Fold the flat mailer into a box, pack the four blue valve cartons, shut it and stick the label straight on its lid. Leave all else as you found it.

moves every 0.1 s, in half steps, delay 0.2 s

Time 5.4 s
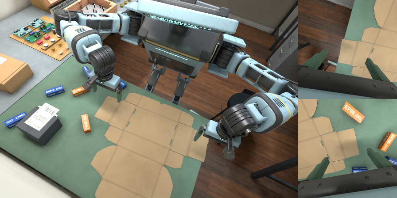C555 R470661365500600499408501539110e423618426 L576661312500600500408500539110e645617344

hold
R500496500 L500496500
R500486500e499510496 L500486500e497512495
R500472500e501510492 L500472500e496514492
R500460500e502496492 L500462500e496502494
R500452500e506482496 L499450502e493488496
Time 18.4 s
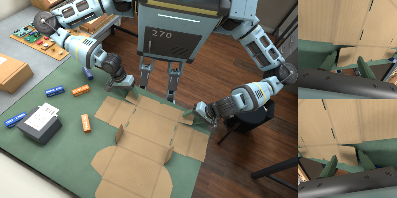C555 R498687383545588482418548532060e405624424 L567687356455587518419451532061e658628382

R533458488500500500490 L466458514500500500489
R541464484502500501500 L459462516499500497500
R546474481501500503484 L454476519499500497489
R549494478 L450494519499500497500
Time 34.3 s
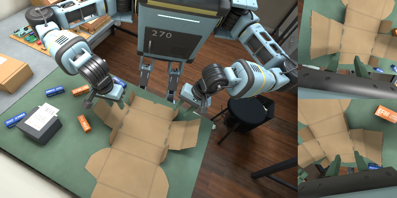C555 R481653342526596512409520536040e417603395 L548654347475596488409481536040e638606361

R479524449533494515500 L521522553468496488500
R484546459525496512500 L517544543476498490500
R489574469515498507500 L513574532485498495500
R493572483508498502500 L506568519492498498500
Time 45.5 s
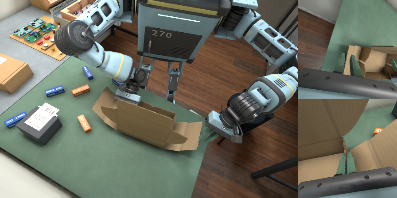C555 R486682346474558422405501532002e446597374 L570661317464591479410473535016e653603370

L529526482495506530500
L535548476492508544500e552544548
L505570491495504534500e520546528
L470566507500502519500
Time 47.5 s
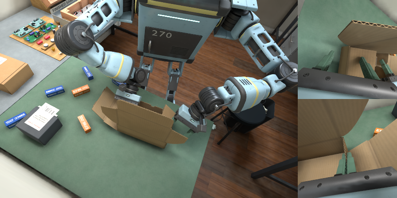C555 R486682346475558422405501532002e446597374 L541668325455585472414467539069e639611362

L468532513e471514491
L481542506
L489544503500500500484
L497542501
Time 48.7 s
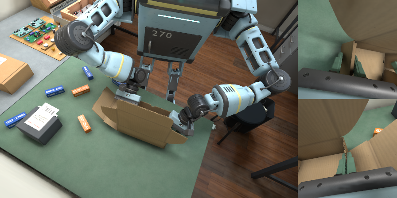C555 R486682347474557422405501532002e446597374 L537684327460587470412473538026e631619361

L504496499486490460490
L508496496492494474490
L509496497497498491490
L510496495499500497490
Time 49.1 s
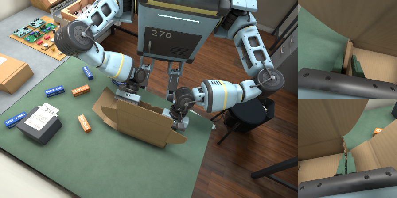C555 R486682347475557422405501532002e446597374 L538684328484591461406499534023e620615357

L511498493499500497490
L509508492
L509522492
L508532494
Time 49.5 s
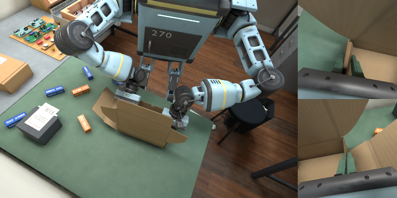C555 R486682346475557422405501531002e446597374 L538684328484591461406498534021e621615357

L508542494
L511552493500500494500
L513556494502500492490
L514558494502500492490
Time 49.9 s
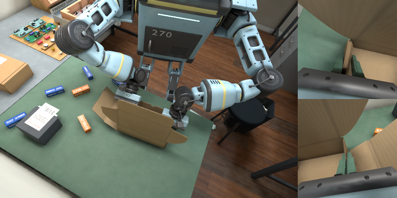C555 R486682346475557422405501531002e447597374 L538685327483590459406498534023e621617358

L516556495502500492490
L519554494504500493490
L519550494504500493490
L518542495502500492490
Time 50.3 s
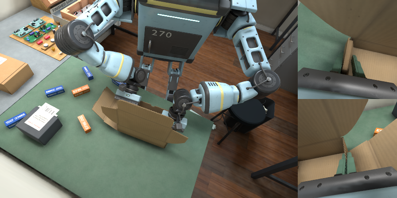C555 R486682347475557422405501532002e447597374 L538689327482590459406497534023e621619358

L518540495502500492490
L518540495502500492490
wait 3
L511514497502500492510e492492498
L506492500502500492505
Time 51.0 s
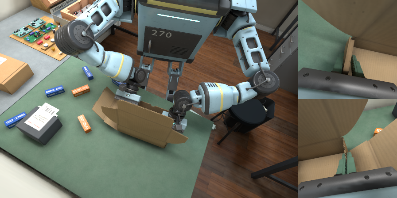C555 R486682347475557422405501532002e447597374 L538689327482590459406497534022e621620359

L505484497
L508484494498500499495
L515488492
L519490487499500497494
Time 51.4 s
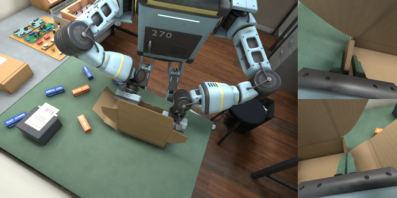C555 R486682346476557422405502531002e446597374 L538688328485591461406499534025e620617358

L512494489
L504498493499498497486
L499502497
L496504499
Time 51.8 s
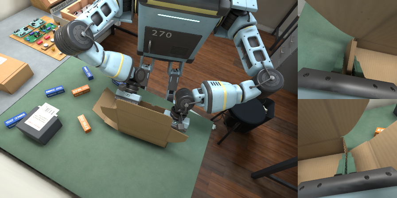C555 R486682346476557422405503531002e446597374 L540686327484591461406499535016e621616358

L496504501
L496502501
hold
hold
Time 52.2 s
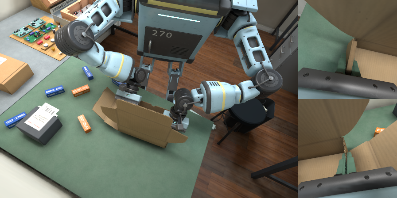C555 R486682347475557422405502531002e447597374 L540687327486591460406500534010e620617358

L500500500500500500495
L503498499
L505498497
hold
hold
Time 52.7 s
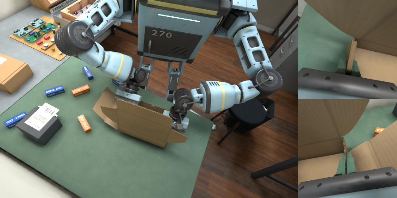C555 R486682347476557422405502531002e446597374 L540686327487591460406501534010e620616358

hold
hold
hold
L501508498
L499518497501500504504
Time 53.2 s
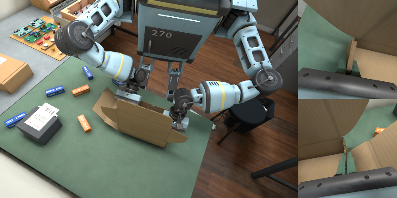C555 R486682347476557422405502531002e447597374 L540686327487591460406502534009e620616358

L500524500501500503500
L500526500
L503532499
L503536499e497512501
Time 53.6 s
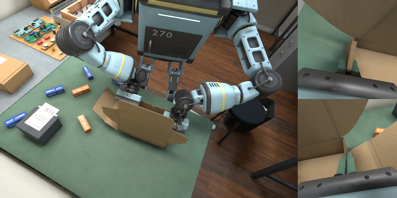C555 R487682346475557422405501532002e447597374 L540689327485590460406500534010e621618358

L504536499
L505536497
L505536497
hold
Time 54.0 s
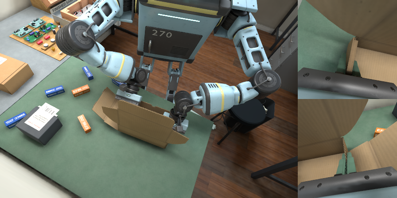C555 R487682346475557422405501532002e447597374 L540690327485591461406500534010e620618358

hold
hold
R490512499494500504532 L503532497
R491508501 L501524498
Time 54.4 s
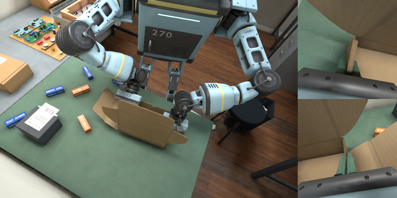C555 R487682346475557422405501532002e447597374 L540690327486591461406500534009e620618358

R494498504496500505500 L498514499
R501468517511502499500 L498512499
R507438530528504492485
R502432526542504486500e426434546
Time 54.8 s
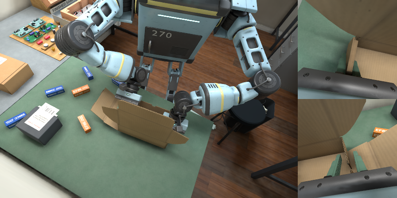C555 R486680349474561425406500533034e445594375 L540690327486591461406500534009e620618358

R488446519548500482482e397460570
R458460512541496478500e377472595
R433468512532494473500
R414480512523494469500
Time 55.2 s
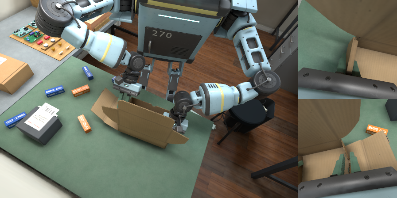C555 R483667354484584449406502534016e425583389 L540690327486591461406500534009e620618358

R404488511514494469500
R397494513510494470500
R401498514506492468500
R415512515490492467500e454572662
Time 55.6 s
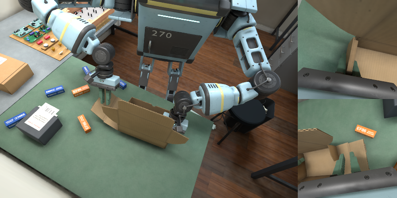C555 R463663357506591460407520530016e402584421 L540690327486591461406500534009e620618358

R434530514470494469500e477580650
R466552508470498476500e494552589
R511568493482498484500e503524499
R539550483494498492500e503514457
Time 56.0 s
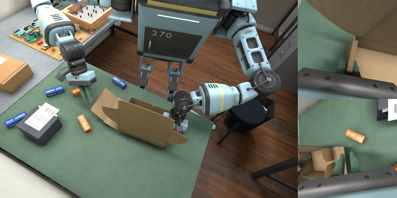C555 R449669359528580448413544521016e395598449 L540690327486591461406500534009e620618358

R548510482499500496500
R551472479
R558456477500500500518
R561460475502500507500
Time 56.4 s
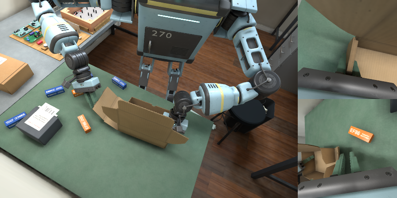C555 R459672356532577445415549519016e396600441 L540690327486591461406500534009e620618358

R561472475506502514532
R557482474508504521500
R559494475508504521527e537484392
R556510476506504514500
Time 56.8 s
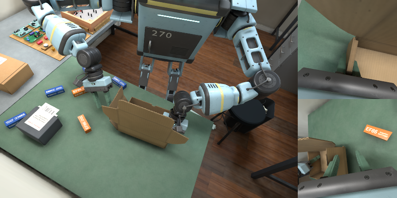C555 R471665351523582448411540523056e400598424 L540690327486591461406500534009e620618358

R549526478
R532526487
R512514495
hold
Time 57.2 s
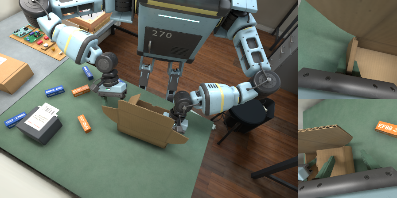C555 R482668347517585449409534525074e407598408 L540690327486591461406500534009e620618358

hold
R521502492502498501491
R540502486
R543514484
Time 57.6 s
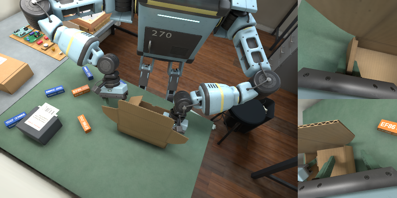C555 R483668346517585450409534525073e408598407 L540690327486591461406500534009e620618358

R532532487
R520542492
R509546497500500500491
R500542500e509518492
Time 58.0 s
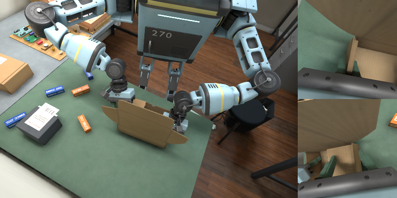C555 R490674344517585450409533525065e413602399 L540690327486591461406500534009e620618358

R493540502500500500488
R491536503
R491530503500500500486
R488524505
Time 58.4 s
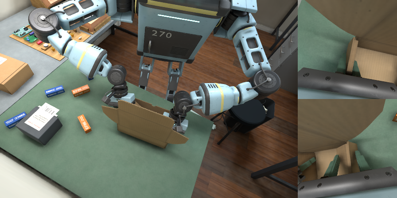C555 R490682344518584449409534525044e414606399 L540690327486591461406500534009e620618358

R491518503501500503493
R491516503509504518500
R493514502514508534500
R494510500516510543500
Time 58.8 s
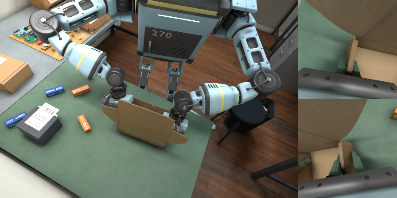C555 R488685345512586451408528526027e415607398 L540690327486591461406500534009e620618358

R491508503516510541500
R484508505512508527500
R477508507506504513495e509492492
R472506508e492492506
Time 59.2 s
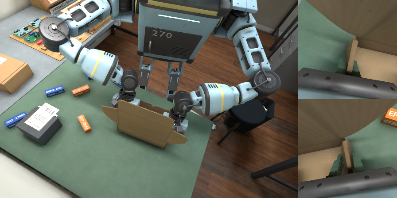C555 R488686346488590459406502533028e426605387 L540690327486591461406500534009e620618358

R470502507501502503492e486494512
R480502504
R487502500502502507490
R494502498502502507488
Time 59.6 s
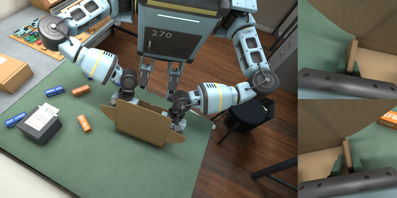C555 R486685347489591459406503533021e424604388 L538690328485591462406500534009e619619358

R496504499503502505490
R498508499503500503492
R498512499503500503493
R498520499501500503493
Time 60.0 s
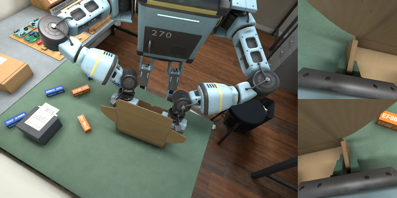C555 R486685346487591460406502534014e425604388 L539690327486591462406500534009e619618358

R503528499
R500534500
R500536500502500501500
R497536501
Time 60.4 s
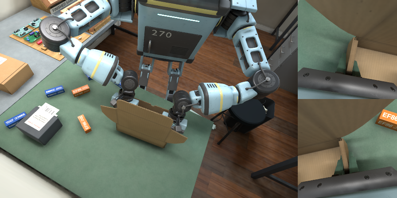C555 R486688346486590460406501534010e426606387 L539690327486591461406500534009e620618358

R496534501
R494534500500500500504
R494536500
hold
